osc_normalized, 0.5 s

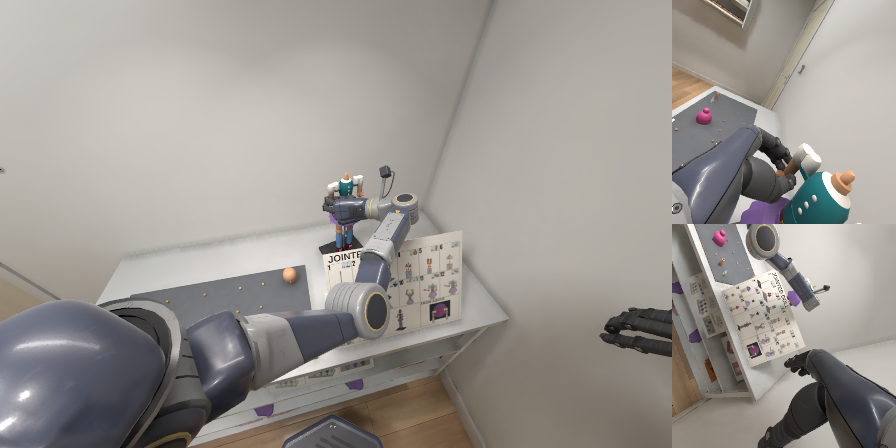R 358 -365 374, 30 -17 -94, 51 86 1, 96, tips 15 -12 123, 21 106 124, 4 106 125, -13 107 122, -28 104 102. L 645 247 301, 60 71 -38, 75 -66 -4, 10, tips 16 -34 125, 24 -60 126, 6 -58 125, -11 -43 56, -22 -42 51. Base. Camera 109 27 729, 69 27 -68, 36 -93 0

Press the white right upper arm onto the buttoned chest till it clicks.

[0.000, 0.000, 0.000, 0.000, 0.000, 0.000, -1.00, 0.000, 0.000, 0.000, 0.000, 0.000, 0.000, 0.000, 0.000, 0.000, 0.000, 0.000, 0.000, 0.000, 0.000, 0.000, 0.004, -0.003, 0.013, 0.000, 0.000, 0.000, 1.00, 0.012, -0.016, -0.007, 0.000, 0.000, 0.000, -0.001, 0.008, -0.001, 0.000, 0.000, 0.000, 0.000, 0.000, 0.000, 0.000, 0.000, 0.000]
